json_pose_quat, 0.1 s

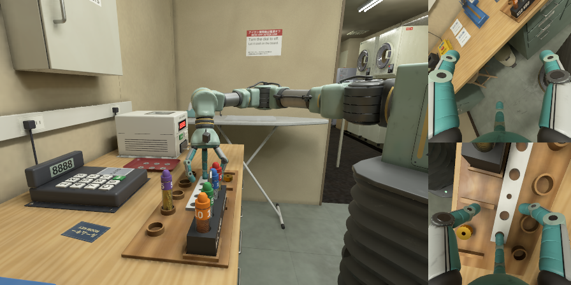R 367 -479 39, 12 28 -95, 62 -77 -15, 76, tips 0 -46 147, 40 23 146, -39 23 147. L 379 179 265, 48 -55 -68, -78 -62 -4, 142, tips 0 82 147, 71 -41 147, -71 -41 147. Base. Camera 646 121 308, -44 -86 -23, -89 46 0
{"right": {"position": [0.367, -0.479, 0.039], "rotation": [0.113, -0.935, -0.321, -0.101], "gripper": 0.076, "thumb": [0.000, -0.046, 0.147], "index": [0.040, 0.023, 0.146], "middle": [-0.039, 0.023, 0.147]}, "left": {"position": [0.379, 0.179, 0.265], "rotation": [0.155, 0.823, -0.406, 0.367], "gripper": 0.142, "thumb": [0.000, 0.082, 0.147], "index": [0.071, -0.041, 0.147], "middle": [-0.071, -0.041, 0.147]}, "base": [0.000, 0.000, 0.000]}

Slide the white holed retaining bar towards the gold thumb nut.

{"right": {"position": [0.348, -0.512, 0.039], "thumb": [0.000, -0.047, 0.146], "middle": [-0.040, 0.023, 0.147]}, "left": {"position": [0.379, 0.178, 0.265]}}
